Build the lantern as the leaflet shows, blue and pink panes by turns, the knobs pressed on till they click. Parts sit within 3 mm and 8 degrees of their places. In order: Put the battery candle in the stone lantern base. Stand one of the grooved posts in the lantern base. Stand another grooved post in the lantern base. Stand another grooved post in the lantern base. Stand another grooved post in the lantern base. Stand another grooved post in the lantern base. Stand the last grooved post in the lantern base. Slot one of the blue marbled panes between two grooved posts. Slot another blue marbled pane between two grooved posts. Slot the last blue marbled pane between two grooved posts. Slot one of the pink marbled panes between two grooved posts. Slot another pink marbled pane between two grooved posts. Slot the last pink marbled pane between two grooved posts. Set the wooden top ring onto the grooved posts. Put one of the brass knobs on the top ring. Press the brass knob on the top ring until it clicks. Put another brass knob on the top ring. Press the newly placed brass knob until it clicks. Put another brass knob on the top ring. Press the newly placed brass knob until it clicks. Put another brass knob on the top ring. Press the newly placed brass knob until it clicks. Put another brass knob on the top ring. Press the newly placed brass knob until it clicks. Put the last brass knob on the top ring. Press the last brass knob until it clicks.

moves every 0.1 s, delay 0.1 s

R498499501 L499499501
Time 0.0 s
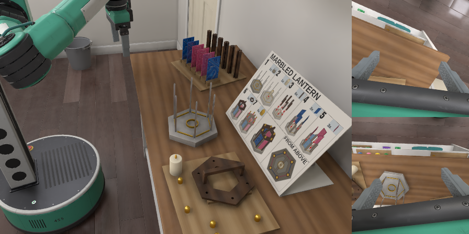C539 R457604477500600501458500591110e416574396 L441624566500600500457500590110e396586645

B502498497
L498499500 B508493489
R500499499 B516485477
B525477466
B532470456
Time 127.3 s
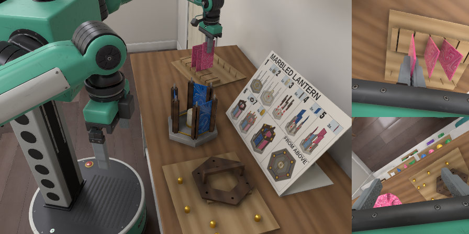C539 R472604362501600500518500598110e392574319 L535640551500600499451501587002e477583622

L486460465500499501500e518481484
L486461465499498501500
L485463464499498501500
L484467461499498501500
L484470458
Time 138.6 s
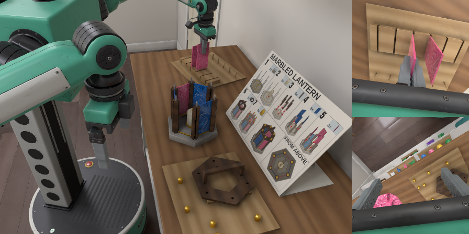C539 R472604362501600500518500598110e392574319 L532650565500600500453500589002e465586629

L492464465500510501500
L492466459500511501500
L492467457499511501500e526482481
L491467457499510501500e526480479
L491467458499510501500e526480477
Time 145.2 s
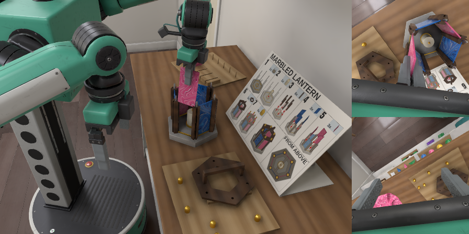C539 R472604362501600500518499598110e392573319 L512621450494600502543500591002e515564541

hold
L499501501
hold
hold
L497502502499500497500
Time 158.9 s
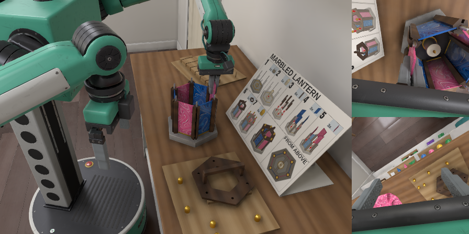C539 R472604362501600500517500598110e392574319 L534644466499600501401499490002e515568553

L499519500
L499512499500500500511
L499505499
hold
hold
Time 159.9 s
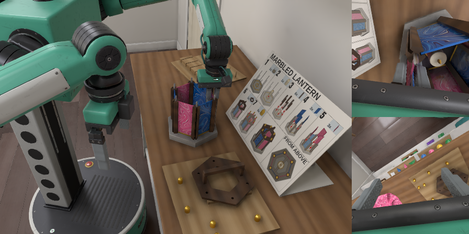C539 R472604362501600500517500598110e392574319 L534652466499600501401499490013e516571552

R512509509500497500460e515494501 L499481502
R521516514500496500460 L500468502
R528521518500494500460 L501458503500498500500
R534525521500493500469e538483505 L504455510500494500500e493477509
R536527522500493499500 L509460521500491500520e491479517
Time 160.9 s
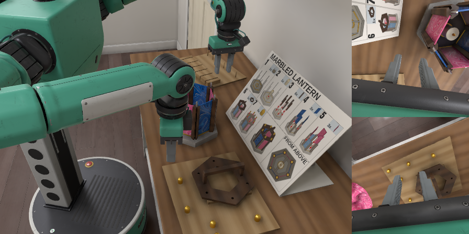C539 R504629380500600500496500600033e428561327 L546630489499600501405499468033e509562572

R537527522500492499500e548498521 L523505548500491500500
R537527521500492499500e547503522 L523507547500491500500
R538527522500493499500e546506524 L523508546501491500500
R538528522500493499500e545510525 L522508544501491500500
R537527521500493499500e543513526 L519508539500492499500
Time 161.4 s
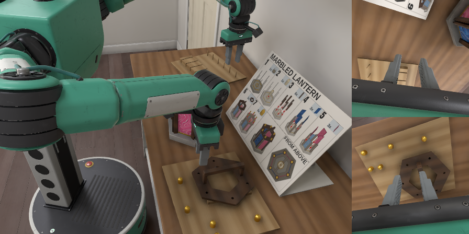C539 R524644392500600500482500598033e452562339 L558634513498600501412499453033e504566586

R535525520500493499500e539514526 L514506530500494499500
R531523518500493499500e535515525 L509504520500496500500
R524518513500495499500e526512520 L504500509
R516511508500497499500
R507504504 L498499500
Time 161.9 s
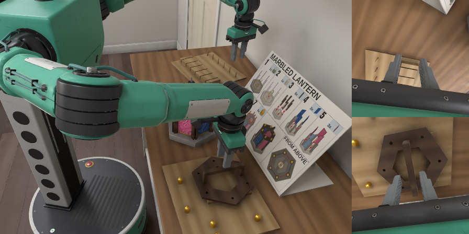C539 R539655400500600500472500596033e466568348 L563636522498600500415499447033e502567591

R502500502
hold
hold
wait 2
R498498499 L499499499
L499499498
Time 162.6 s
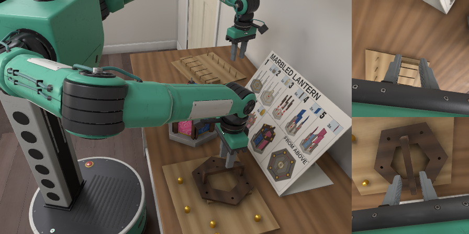C539 R540656401500600500472500596033e468568350 L563636522499600500415499447033e502568591

hold
hold
hold
R499505500
R499512500
R498521499
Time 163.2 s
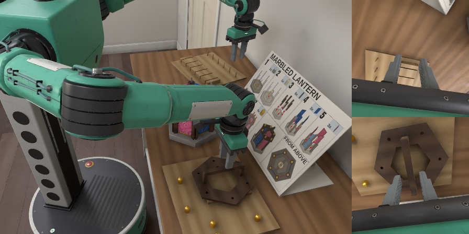C539 R540658401500600500472500596033e468570350 L563636522499600500415499447033e502568590

R498527499
R498526499
R499522500
R499515500
R499509500
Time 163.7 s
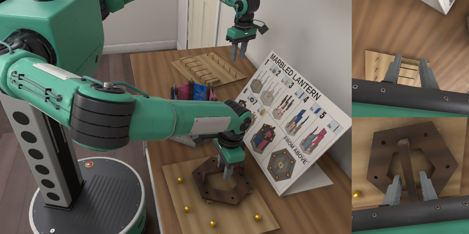C539 R540670400500600500472500596033e470575350 L563636522499600500415499448033e502568590

R499503500
hold
hold
R499499500500500500467
hold
hold
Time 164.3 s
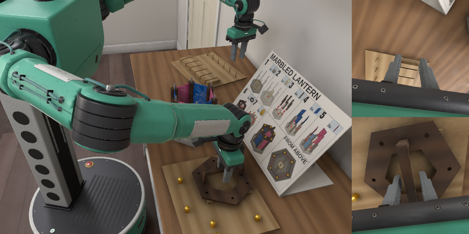C539 R540671400500600500472500596015e470577351 L563636522499600500415499447033e502568590

hold
hold
hold
R499490500
R499479500e499490501
R499463500e496482500
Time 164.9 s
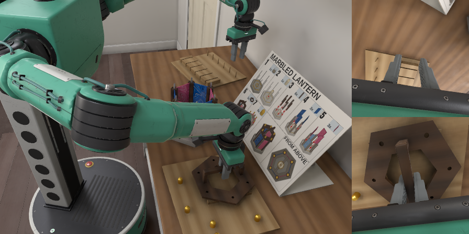C539 R540668400500600500472500596014e470575350 L563636522499600500415499447033e502568590

R499452500e493477499
R499445500e492476499
R499443500e492477500
R499442501e493477502 L499499500
R498444504500501501500e494478504
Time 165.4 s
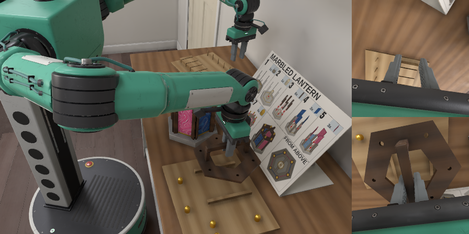C539 R539643400500600500472500596014e465564349 L563636522499600500415499447033e502568590

R495448513500503500500e498478508
R491456525500505500500e501479512
R487472540500505500500e507482517
R483487549500504500500
R482494553500504500500
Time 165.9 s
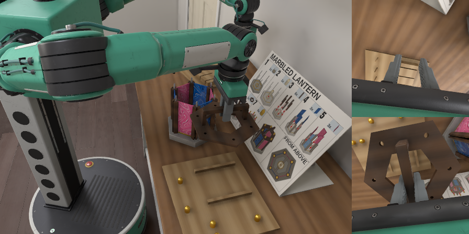C539 R534622416500600500479500598014e465551355 L563636522499600500415499447033e502568590

R482494553500504500500
R481492553500504500500e516489528
R481490553500503500500e514486530
R482488553501503500500e514486532
R482487552501504500500e513487533
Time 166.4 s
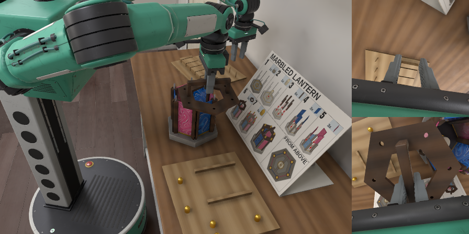C539 R525618444500600500485500599014e472544370 L563636522499600500415499447033e502568590

R483486549501504500500e511488533
R484487544500503500500e510490532
R488492532500502500500e508494524
R492497520501502500500e506498515
R496499508
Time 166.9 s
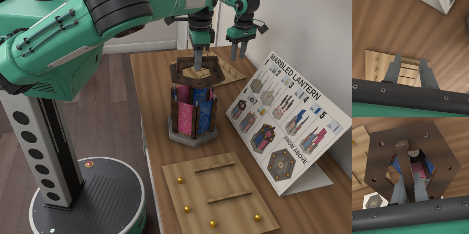C539 R518614465500600500491500600014e475538384 L563636522499600500415499447033e502567590

hold
R499499499500500500500
hold
R498500499
R498508499
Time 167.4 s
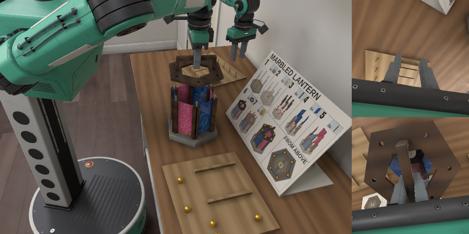C539 R518614465499600500491500600014e476538384 L563636522499600500415499447033e502567590

R498517499
R498525500500501500500
R499527500
R498524500
R498519500e505508503
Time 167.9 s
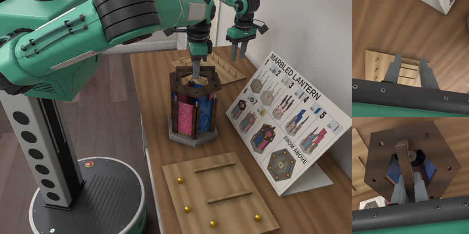C539 R518625466499600500492500600014e479543385 L563636522499600500415499447033e502567590

R498512500
R498509500
R498508499
R499509498
R498510499
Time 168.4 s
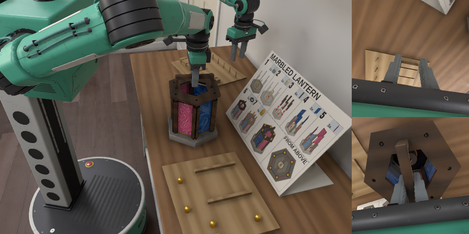C539 R518632466500600500492500600014e481546386 L563636522499600500415499447033e502568590

R499508500
R499504500
hold
R498499499
hold
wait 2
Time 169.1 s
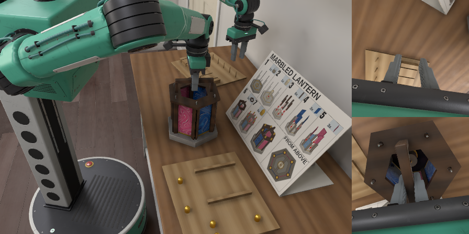C539 R518635466500600500492500600014e481547386 L563636522499600500415499447033e502568590

R498499499500500500511
hold
hold
hold
R500495500
R499486500
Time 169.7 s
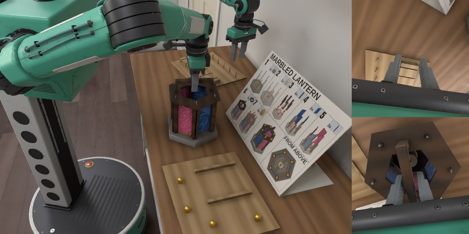C539 R517635466500600500492500600025e481547386 L563636522499600500415499447033e502568590

R499472499e493488498
R499458497e489482497
R496462485500500500504
R492479465
R490498449
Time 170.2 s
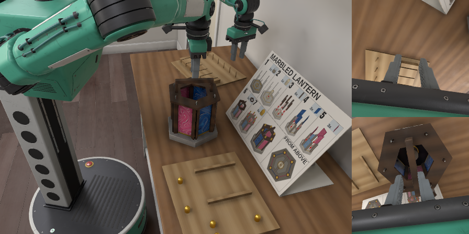C539 R516619459500600500492500600029e474540379 L563636522499600500415499447033e502568590

R490509444e479507457
R490517446e480511460
R490522450e481514463
R490527453e482518465
R491532455e484520469
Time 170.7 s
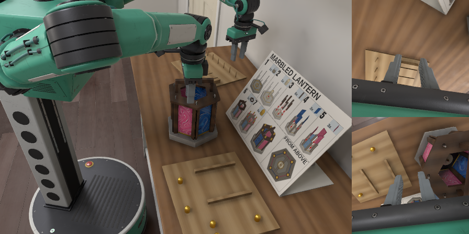C539 R513627434500600500492500600029e465544360 L563636522499600500415499447033e502568590

R491536457e486522472
R492539461e488523475
R492542464e491524480
R493543467e491532478
R493543469e491538478
